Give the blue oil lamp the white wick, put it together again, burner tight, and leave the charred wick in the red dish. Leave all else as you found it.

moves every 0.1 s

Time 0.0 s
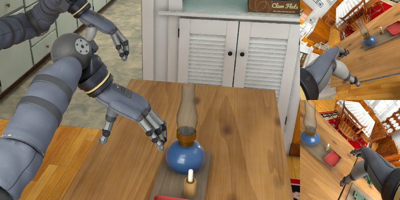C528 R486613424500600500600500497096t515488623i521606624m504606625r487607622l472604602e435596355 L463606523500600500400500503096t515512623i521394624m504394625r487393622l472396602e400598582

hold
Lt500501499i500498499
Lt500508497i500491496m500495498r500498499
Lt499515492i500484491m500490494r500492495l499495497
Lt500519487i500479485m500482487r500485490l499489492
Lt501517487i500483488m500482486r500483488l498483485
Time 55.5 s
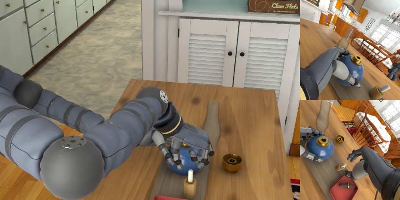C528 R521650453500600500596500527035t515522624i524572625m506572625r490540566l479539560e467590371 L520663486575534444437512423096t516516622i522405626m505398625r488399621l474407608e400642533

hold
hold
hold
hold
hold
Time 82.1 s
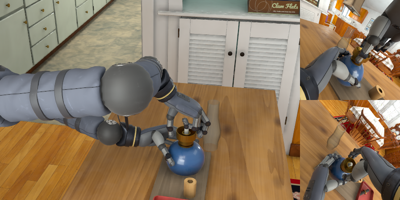C528 R520647485500600499599500515063t515507625i523586626m507586626r490540566l479539559e485576404 L520663486575535444437513423096t516516622i522405626m505398625r489400622l473408608e400642533

R501500499500450500500
R501501499501457500500
R501501500501462501500
R502500500501470501500
R502500500501484500500
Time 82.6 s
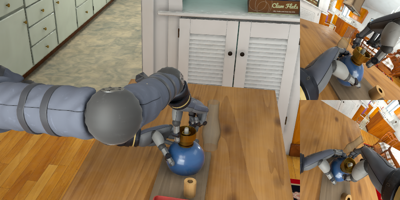C528 R520647485500600500564500577063t515507625i523586626m507586626r490540566l479539559e481580392 L520663486575535444437513423096t516516622i522405626m505398625r489400622l474408608e400642533

R501500500500495500500
hold
R500500500
Rt500506500i500494500m500493500
R500501500500501500500t500511500i500489500m500488500
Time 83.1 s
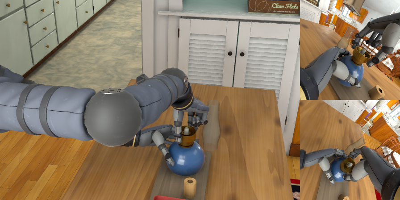C528 R521647485500600500557500582057t515510625i523583626m507582626r490540566l479539559e480581391 L520663486575535444437513423096t516516622i522405626m505398625r489400622l474408608e400642533

Rt500511500i500489500m500488500
Rt500499500i500495500m500499500
Rt501509499i500496499m500494498
R500500499t502524496i499490498m499488496r500500497l500500498
R500501499500503500500t504537490i498483496m499482494l501500497
R500501500500509500500t503537490i498482496m499481494r500500497
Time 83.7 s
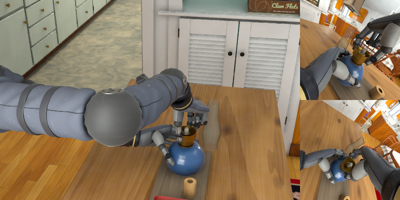C528 R521648485500600500560500580047t515515624i524577625m506578625r490540563l479539557e481581391 L520663486575535444437513423096t516516622i522405626m505398625r489400622l474408608e400642533

R500502500500518500500t503538489i498480496m500479494r500500497l501501498
R500502500500530500500r500500497l500500498e505511508
R500502500500540500500r500500497l500500498e508515513
R500502500500548500500t504536490i498481496m500480494r500500497l500500498
R500502500499553500500t504533491i498482496m499481494l500501498
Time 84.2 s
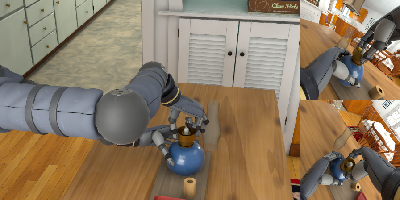C528 R521648485500600500597500524047t514515624i525577625m507578626r490540559l479540554e484584398 L520663486575535444437513423096t516517622i522405626m505399625r489400622l474408608e400642533

R500502500499555500500t504532492i498483497r500501498l500501498 Lr500505501l500502501
R500502500500555500500t503530493i497484497m499482495l500501498e512495552
R500502500500556500500t503529493m500483495r499501498
R500502500499556500500r499501499l500501499e506499551
R499502501499555501500i498485497e502495549
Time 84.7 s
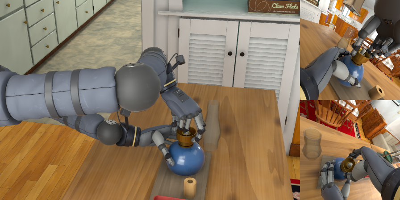C528 R521648485501600501571500429047t515515624i524577625m506577625r490541557l478541551e489582423 L520663486575535444437513423096t516517622i522406626m505399625r488400622l473408608e400642533

R499502501499555501500t503531493i499484497r500502499e498489548
R499501500499556501500t503532492i498483497m500482495e496492543
R500501501500556501500e495496538
R500501501500555500500
R500501501500555500500
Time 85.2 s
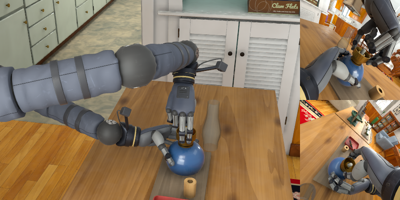C528 R521648484501600500475500403047t515515624i524577625m506578625r490543556l478542551e488580444 L520663486575535444437513423096t516516622i522405626m505398625r488400622l473408608e400642533

R500501501500555500500
R500501501500555500500
R500501501501555500500
R500501501501554500500e503507487
R501501500500554500500t501531492
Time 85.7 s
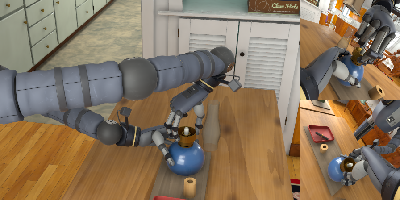C528 R521648485500600500404500471047t516515624i524577625m506577625r490543556l478542551e488588445 L520663486575535444437513423096t516516622i522405626m505398625r488400622l473408608e400642533

R501501501500555500500
R501501500500555500500
R501501500500555499500
R501500500500555499500
R501500500501555499500
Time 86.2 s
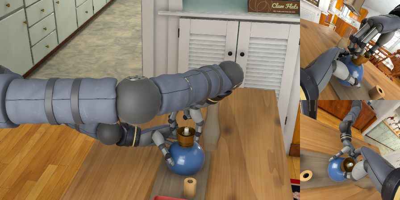C528 R521648485500600499426501567047t516515624i524577625m506577625r490543556l478542551e489588419 L520663486575535444437513423096t516516622i522405626m505398625r488400622l473408608e400642533

R501500500501556499500t500531492m500483495
R501500500501555499500 Lt497463506l502502501
R500500500501549500500
R500500500500543500500
R501500500500538499500 Ll501501500
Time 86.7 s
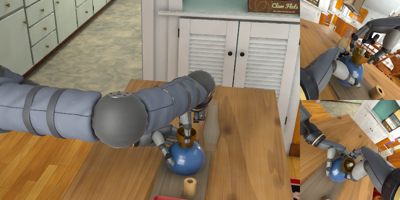C528 R521648485500600499508501600047t514515624i524577625m506577625r490543556l478542551e483584395 L520663486575534444437513423096t516516622i522405626m505398625r488400622l474408608e400642533

R501500500500524499500e494490490
hold
hold
R500500500500500500500
hold
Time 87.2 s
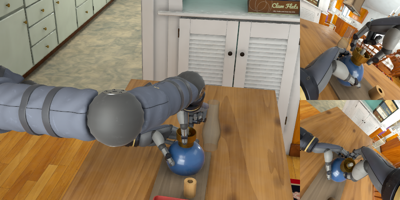C528 R521648485500600500522500598047t514515624i524577625m506577625r490543556l478542551e481582393 L520663486575534444437513423096t516516622i522405626m505398625r488400622l474407608e400642533

hold
Rt501525495i499487498m500486497
R501500500500499500500t500510499i499495499m500495499
R501500500500497500500t500499500i500501500m500501500
R500500500500494500500t500498500i500502500m500502500
R500500500500489500500t499497500i500503500m500503500
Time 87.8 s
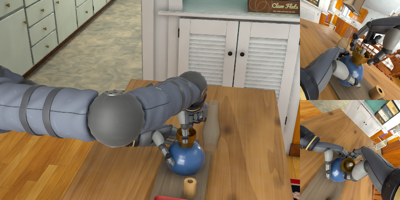C528 R521648485501600500515500599052t515512624i524579626m506580626r490543556l478542551e482582393 L520663486575534444437513423096t516516622i522405626m505398625r488400622l474407608e400642533

R500500500500482501500t499497500i500504500m500504500
R500500500499469500500t500494500i500507500m500507500r500498503l500500502e508513515
R500501500499458500500t501496500i500505500m500505500r500498507l500499503
R500501500500452501500t501498500r500500505l501497504
R501500501500448500500r500500502l501498505
